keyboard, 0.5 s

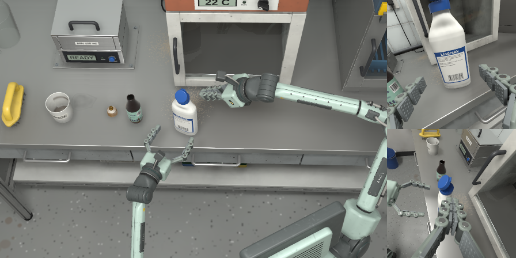R -9 1310 816, -65 67 36, 48 0 88, 0. L -112 1481 773, 39 18 90, 92 0 -40, 104. Camera 1565, -3 88 47, 100 4 0

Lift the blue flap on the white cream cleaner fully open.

L> d29 f12 w61 i1 e1
